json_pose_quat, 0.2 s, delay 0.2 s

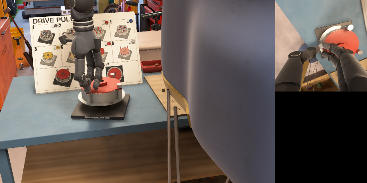R 540 275 121, 1 -1 -100, 78 -62 1, 5, tips 0 -14 177, 15 13 178, -15 13 178. Camera -428 410 534, 87 -26 -42, -30 -95 -2
{"arm": {"position": [0.540, 0.275, 0.121], "rotation": [0.006, 0.901, 0.433, 0.001], "gripper": 0.005, "thumb": [0.000, -0.014, 0.177], "index": [0.015, 0.013, 0.178], "middle": [-0.015, 0.013, 0.178]}}

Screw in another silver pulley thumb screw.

{"arm": {"position": [0.546, 0.275, 0.119], "rotation": [0.006, 0.670, 0.742, 0.000], "index": [0.015, 0.014, 0.178]}}
